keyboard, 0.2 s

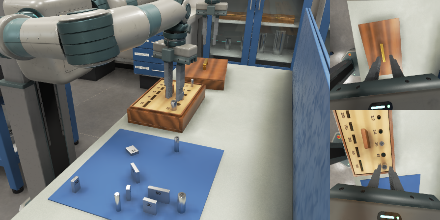R 29 380 851, 0 100 0, 81 0 -59, 27. L 198 321 1305, 0 100 0, 97 0 -23, 32. Base. Camera 484, 0 45 89, 100 0 0

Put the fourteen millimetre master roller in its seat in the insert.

R> d1 r13 s33
